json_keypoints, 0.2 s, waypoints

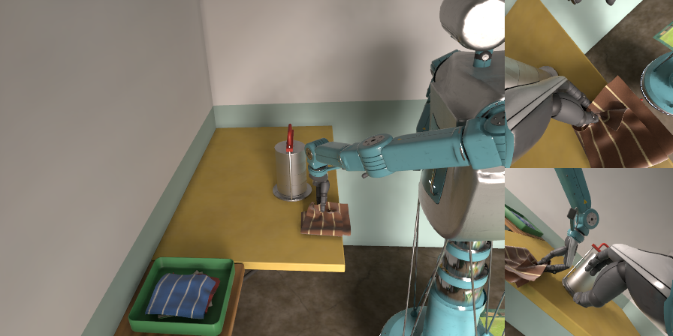R 312 -230 119, 66 8 -74, 74 9 67, 49, tips 15 15 124, 21 79 125, 4 79 125. L 435 -120 33, -4 47 -88, -7 88 47, 0, tips 13 -37 126, 21 -50 126, 4 -50 125. Base. Camera 437 1080 865, 17 -86 -48, -99 -15 -8
{"right": {"points": [232.7, -239.9, 208.0, 286.9, -233.1, 95.7, 337.9, -226.7, 142.1], "thumb": [14.6, 15.0, 124.2], "index": [21.0, 78.9, 125.3], "middle": [3.8, 79.4, 125.4]}, "left": {"points": [439.5, -176.4, 139.1, 433.9, -111.7, 37.8, 435.3, -129.3, 28.4], "thumb": [13.0, -37.4, 125.7], "index": [20.8, -50.2, 125.6], "middle": [4.1, -49.9, 125.3]}, "base": [0.0, 0.0, 0.000]}

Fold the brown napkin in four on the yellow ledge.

{"right": {"points": [232.6, -240.1, 207.9, 286.8, -233.4, 95.6, 337.9, -226.9, 142.1], "thumb": [14.7, 14.7, 124.2], "index": [21.0, 79.1, 125.3], "middle": [3.9, 79.5, 125.4]}, "left": {"points": [440.4, -174.7, 137.7, 435.7, -109.8, 36.3, 437.1, -127.4, 27.0], "thumb": [17.1, -59.5, 118.1], "index": [19.7, -38.5, 121.3], "middle": [4.5, -44.8, 122.7]}, "base": [0.0, -0.1, 0.000]}
